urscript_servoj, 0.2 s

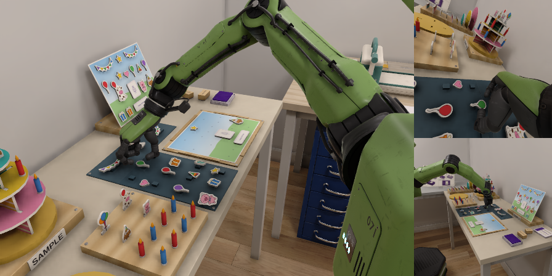R joints -42 121 85 32 98, 515 -426 10, 0 7 -100, 83 55 4, 18, tips 17 24 106, 17 70 108, 6 44 74, -10 40 66. Torso joints 519. Base. Camera 285 302 522, 6 -86 -51, -100 -7 -1
servoj([-0.7410, 2.1127, 1.4770, 0.5610, 1.7156])
rq_move(207)
set_thumb([0.017, 0.024, 0.106])
set_index([0.017, 0.070, 0.108])
set_middle([0.006, 0.044, 0.074])
set_ring([-0.010, 0.040, 0.066])
set_torso([0.519])
set_base([0.000, 0.000, 0.0000])

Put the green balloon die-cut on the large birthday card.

servoj([-0.7513, 2.1136, 1.4828, 0.5412, 1.7121])
